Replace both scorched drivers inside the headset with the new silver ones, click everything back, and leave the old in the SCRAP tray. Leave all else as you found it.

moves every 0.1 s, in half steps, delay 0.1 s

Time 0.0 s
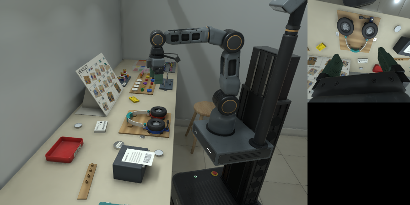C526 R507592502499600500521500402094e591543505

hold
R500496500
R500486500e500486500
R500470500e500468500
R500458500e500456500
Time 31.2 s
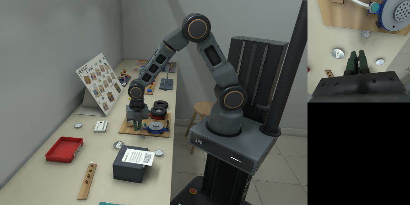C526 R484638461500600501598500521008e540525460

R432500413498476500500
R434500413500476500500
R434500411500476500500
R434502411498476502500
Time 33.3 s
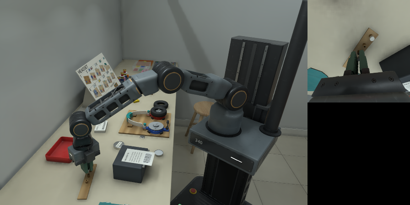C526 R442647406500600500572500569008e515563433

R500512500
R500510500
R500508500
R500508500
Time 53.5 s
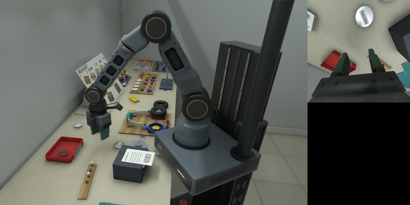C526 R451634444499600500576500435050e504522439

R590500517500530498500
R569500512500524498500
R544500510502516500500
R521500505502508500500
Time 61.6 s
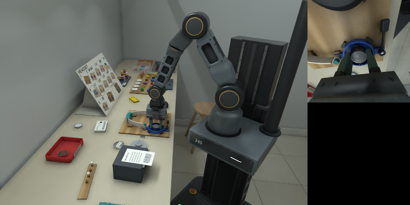C526 R508649487500600500599500488038e544524473

R499504496
R502504498
hold
R502502500498500498500
hold
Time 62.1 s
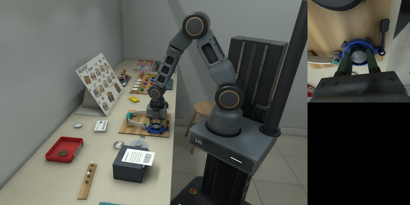C526 R508649487499600501599501488038e544524473

hold
R500504502
R498504500
hold
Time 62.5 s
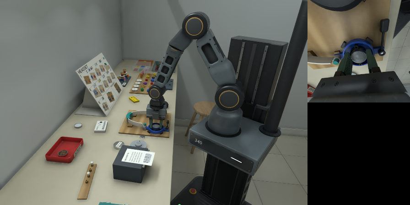C526 R508649487500600500599500488038e543524473

hold
R498500498
hold
R500502498
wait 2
R500500500
R500500500500500500510
R500500500500500500505
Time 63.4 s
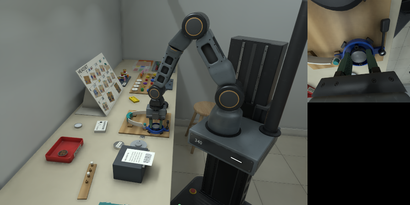C526 R508649487500600500599500488038e543524473

hold
hold
hold
hold
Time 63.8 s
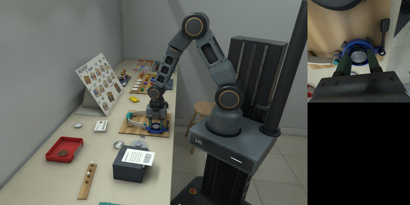C526 R508649486500600500599500488043e543524473

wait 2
R500480500
R497464494
R484460472
R468470446
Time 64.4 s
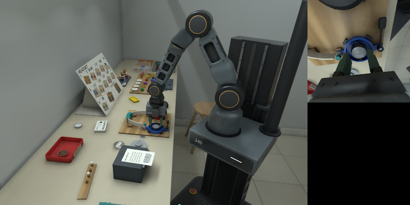C526 R507644484500600500599500488043e547521471

R450482425
R445492415
R444502411
R447510415500500500500
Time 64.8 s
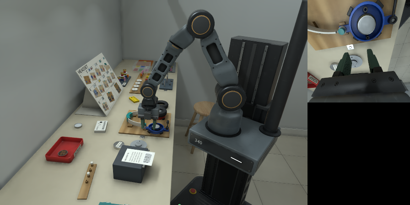C526 R497641470500600500599500488043e546521464

R452524424
R460536439
R476540463
R489534483
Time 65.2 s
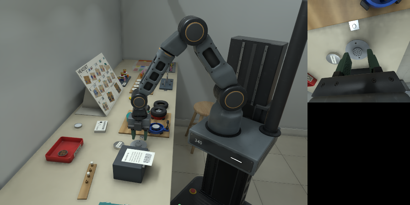C526 R488647455501600500599500488043e537526457

R497520496
hold
hold
hold
R500510500
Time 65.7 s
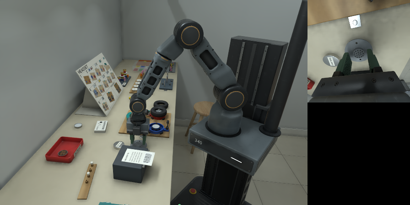C526 R487650454500600500599500488043e534529456

R500518500
R500520500
R500514500
hold
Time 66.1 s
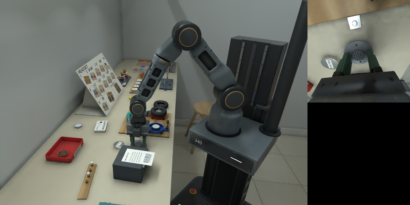C526 R487653454500600500599500488043e532531456

R500502500
hold
R500500500500500500483
hold
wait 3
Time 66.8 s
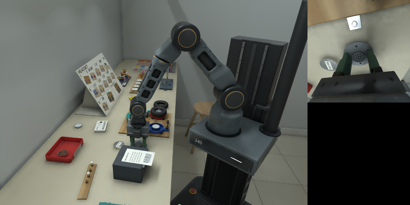C526 R487654454500600500599500488043e531532456

hold
hold
hold
R500500500500500500494
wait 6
R502480502
R505460505
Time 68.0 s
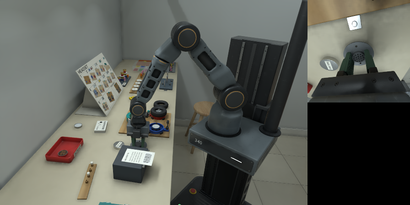C526 R488654454500600500599500488031e531532456

R514442524
R527438544
R543450568
R553472583
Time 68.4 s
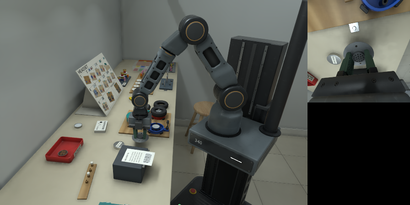C526 R490643459500600500599500488031e540525459

R558490588
R558500590
R553510583
R543520568
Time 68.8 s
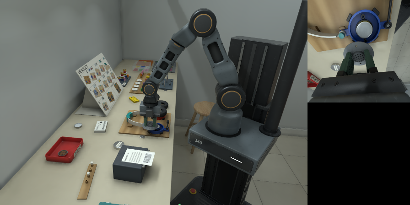C526 R502640477500600499599500488031e549520466

R526528541
R510532515
R500522502
hold
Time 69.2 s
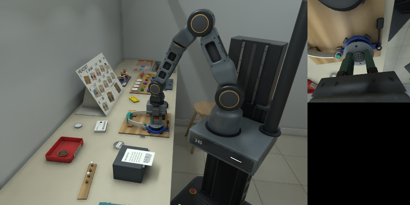C526 R508645486500600500599500488031e547521472

R500500500
hold
hold
R500504500
R500506500
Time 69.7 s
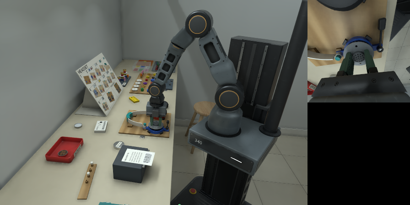C526 R508646486500600500599500488031e546522472

R500506500
R500506500
hold
hold
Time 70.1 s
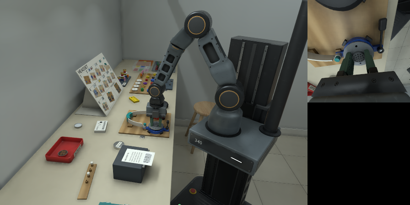C526 R508647486500600500599500488031e545523473

hold
hold
R500500500500500500511
hold
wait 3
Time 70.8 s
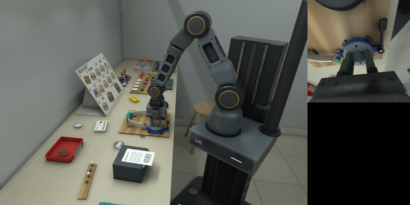C526 R508647486500600500599500488033e545523473

hold
hold
hold
R500482498500498500500
R495460495500494500476
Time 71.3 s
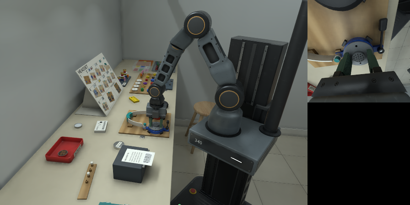C526 R508647486500600500599500488042e545523473

R483444478500488500500
R465442459500482500500
R448458437500478500500
R438476422500476500500
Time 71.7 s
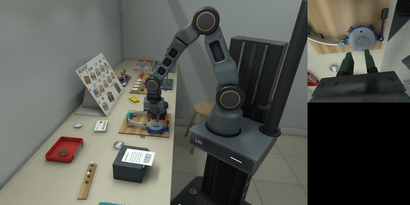C526 R503636480500600500600500498026e552519468

R433492417498478500500
R431498415498478500500
R429502416500476500500
R428502414500476500500
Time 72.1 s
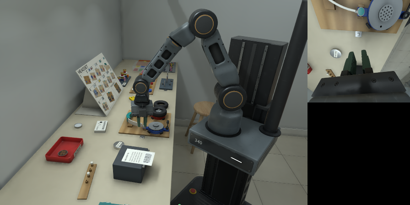C526 R489634463500600500599500515018e547520461

R428502414498476500500
R431502415498476500500
R430502413498476500500
R430502413500476500500
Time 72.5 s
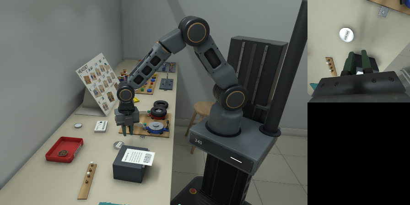C526 R474634445501600500595499532018e537526453

R431502415500478502500
R431502415498478502500
R431500415498476500500
R431502415498476500500
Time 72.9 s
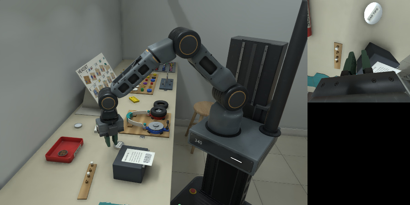C526 R460634427500600500588500548018e529535445

R431512417500476500500
R436526423500478500500
R448546435498478500500
R463560455498482502500
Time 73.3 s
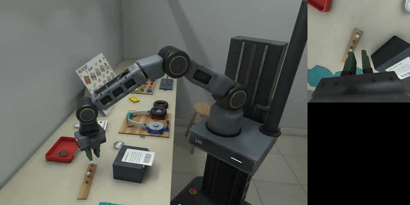C526 R446637410501600500578499562018e519551436

R481556479498486502500
R493542493500490502500
R498522500
R498508500
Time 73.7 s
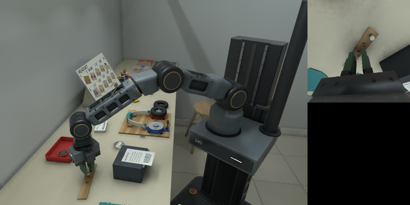C526 R442647406500600500572500569018e515563432

hold
R500500500
R500500500
R500506500
R498514502
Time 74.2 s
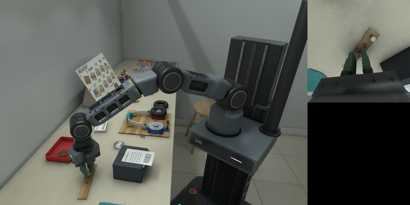C526 R442648405500600500572500569018e515563432

R498516502
R500512500
R500506500
hold
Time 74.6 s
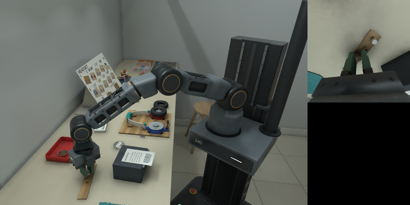C526 R442651406500600500572500569018e514565432

hold
R502500500500500498482
hold
R500502500500500500500
hold
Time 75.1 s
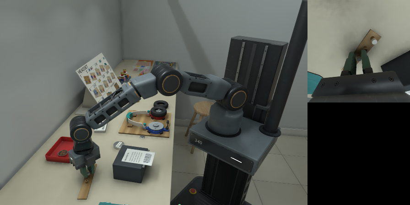C526 R442651406500600500572500569013e514566432

hold
hold
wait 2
R500492500
R500482500
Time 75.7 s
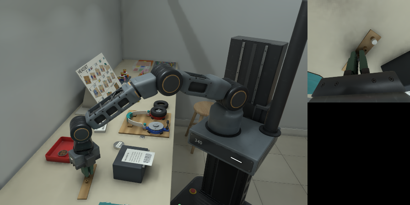C526 R442651406500600500572500569008e514566432

R500464502500502500500
R505452509500506500500
R523450531500514500500
R543454556500520500500
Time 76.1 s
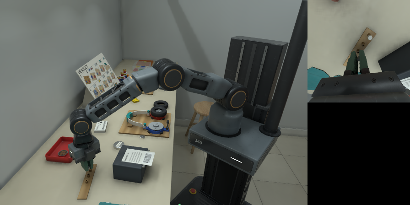C526 R443643407500600500574500567008e515561433

R556470577500522500500
R563486584500522500500
R566496587500524498500
R566498587500524498500
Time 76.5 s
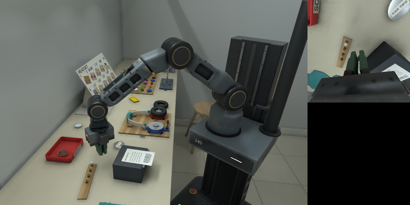C526 R455638423499600500584501554008e523544441

R566500589502524500500
R566500589502524500500
R566500587500522498500
R566500587500522498500
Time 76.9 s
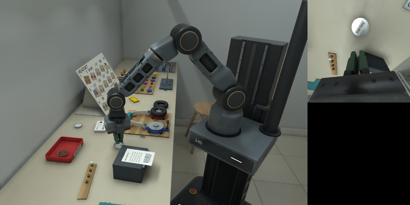C526 R469638442500600500592500538008e530533450

R566500587502524500500
R566500587502524500500
R564500587500524500500
R564500587500524500500
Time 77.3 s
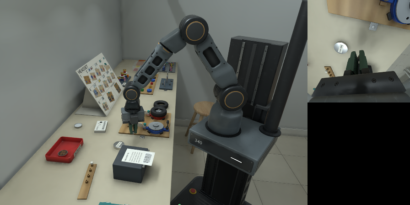C526 R483638460500600500598500522008e538526458

R566500587502524498500
R566500587502522498500
R566500589500524500500
R563502585500524500500
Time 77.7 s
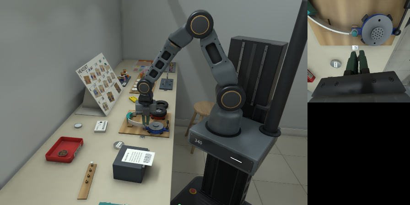C526 R497638479500600499600500505008e546521466

R559508580502522500500
R549516568502518500500
R531526544502512498500
R513530520502506498500
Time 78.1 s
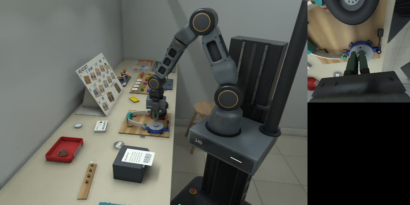C526 R508640494499600499599500490008e551520473

R503520506
R500508500
hold
hold
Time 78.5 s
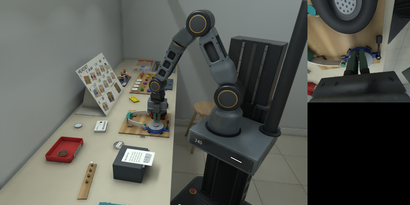C526 R509644495500600500599500488008e548522476

R498504500
R498508500
R500508500
R500508500
R500508500
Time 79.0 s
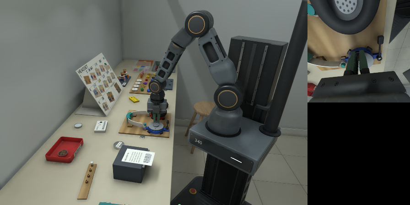C526 R509645495500600500599500488008e547522476

R500508500
hold
R500502500
hold
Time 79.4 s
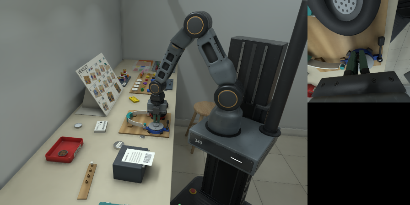C526 R509647495500600500599500488008e546523477

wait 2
R500504500
R500506500
R500510500
R500512500
R500514500
R500514500
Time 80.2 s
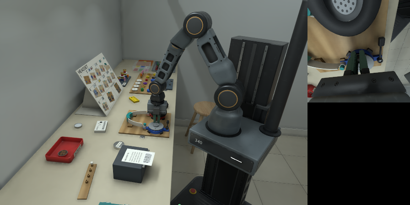C526 R509647495500600500599500488008e546524477

hold
R500508500500500500500
R500502498
R500498500
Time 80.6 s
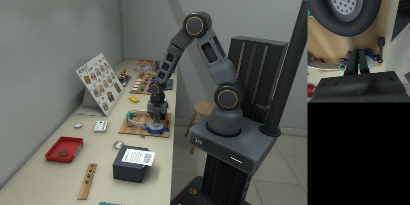C526 R509647495500600500599500489008e546524477

hold
R498496500
hold
hold
R498498500
R498500500500500500510
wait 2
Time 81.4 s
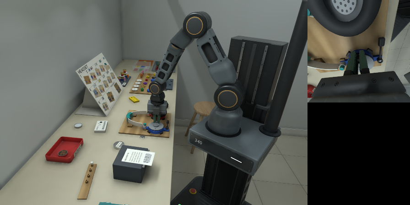C526 R509647495500600500599500489008e546524477

hold
R500502498
hold
hold
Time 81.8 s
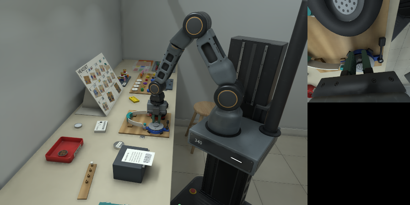C526 R509648495500600500599500489018e545524477

hold
R498482498500498500500
R492464489500496500500
R473464466500488500500
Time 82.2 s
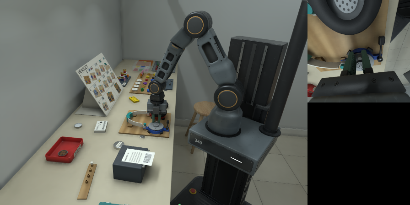C526 R509645495500600500599500489018e546523477

R453474440500480500500
R436486425500476500500
R431494419500474500500
R429498416498474500500
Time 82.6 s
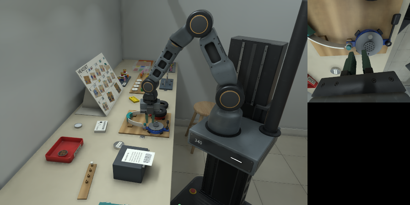C526 R498640482500600500600500504018e547521470

R429500416498474500500
R431502415500474502500
R428502414500474502500
R431502415498474500500
